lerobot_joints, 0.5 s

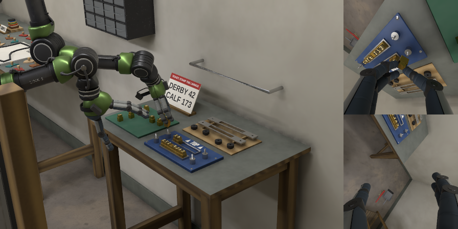R joints 2 -31 134 0 -102 0, 361 -231 229, 67 -2 -74, 74 -2 67, 126, tips 0 -75 146, 12 74 147, -12 74 147. L joints -16 -1 88 -33 -73 -74, 523 129 89, 29 -24 -93, 26 95 -17, 6, tips 0 12 145, 12 -13 147, -12 -9 145. Torso joints 825. Base. Camera 348 -1615 888, 10 91 -41, 99 -13 -4
{"right_j1.pos": 2.1, "right_j2.pos": -30.6, "right_j3.pos": 134.5, "right_j4.pos": 0.0, "right_j5.pos": -101.6, "right_j6.pos": -0.3, "right_grip.pos": 100, "right_thumb_x.pos": 0.0, "right_thumb_y.pos": -74.9, "right_thumb_z.pos": 145.6, "right_index_x.pos": 11.5, "right_index_y.pos": 73.7, "right_index_z.pos": 146.7, "right_middle_x.pos": -11.5, "right_middle_y.pos": 73.7, "right_middle_z.pos": 146.7, "left_j1.pos": -16.2, "left_j2.pos": -0.5, "left_j3.pos": 87.6, "left_j4.pos": -32.7, "left_j5.pos": -73.0, "left_j6.pos": -74.2, "left_grip.pos": 5, "left_thumb_x.pos": 0.0, "left_thumb_y.pos": 12.4, "left_thumb_z.pos": 144.8, "left_index_x.pos": 11.5, "left_index_y.pos": -13.1, "left_index_z.pos": 146.8, "left_middle_x.pos": -11.5, "left_middle_y.pos": -9.2, "left_middle_z.pos": 145.4, "t1.pos": 824.9, "forward.pos": 0.0, "left.pos": 0.0, "turn_left.pos": 0.0}

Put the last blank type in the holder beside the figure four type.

{"right_j1.pos": 2.1, "right_j2.pos": -30.8, "right_j3.pos": 134.6, "right_j4.pos": 0.0, "right_j5.pos": -101.5, "right_j6.pos": -0.3, "right_grip.pos": 100, "right_thumb_x.pos": 0.0, "right_thumb_y.pos": -74.8, "right_thumb_z.pos": 145.6, "right_index_x.pos": 11.5, "right_index_y.pos": 73.6, "right_index_z.pos": 146.8, "right_middle_x.pos": -11.5, "right_middle_y.pos": 73.6, "right_middle_z.pos": 146.8, "left_j1.pos": -17.7, "left_j2.pos": 9.6, "left_j3.pos": 72.7, "left_j4.pos": -24.5, "left_j5.pos": -59.9, "left_j6.pos": -90.6, "left_grip.pos": 0, "left_thumb_x.pos": 0.0, "left_thumb_y.pos": 8.4, "left_thumb_z.pos": 143.5, "left_index_x.pos": 11.5, "left_index_y.pos": -7.6, "left_index_z.pos": 145.0, "left_middle_x.pos": -11.5, "left_middle_y.pos": -9.6, "left_middle_z.pos": 145.2, "t1.pos": 824.9, "forward.pos": 0.0, "left.pos": -0.1, "turn_left.pos": 0.0}
